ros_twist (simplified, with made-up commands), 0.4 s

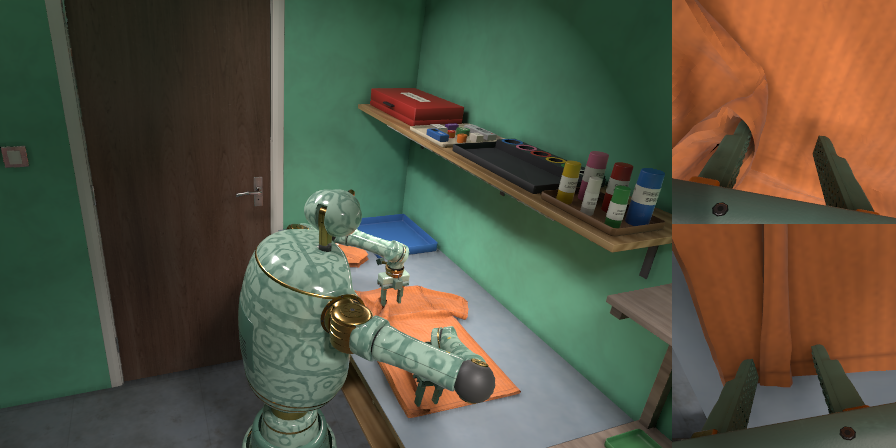R 348 -232 31, -14 0 -99, 99 1 -14, 49. L 467 260 42, 0 0 -100, 100 1 0, 55. Base. Camera -342 -1195 1107, 33 85 -42, 94 -34 5

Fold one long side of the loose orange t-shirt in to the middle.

right_twist: {linear: {x: -0.008, y: 0.003, z: -0.014}, angular: {x: 0.00, y: -0.18, z: 0.00}}
right_gripper: {position: 0.049}
left_twist: {linear: {x: 0.025, y: -0.004, z: -0.019}, angular: {x: 0.00, y: 0.00, z: 0.00}}
left_gripper: {position: 0.055}
cmd_vel: {linear: {x: 0.000, y: 0.000}, angular: {z: 0.000}}
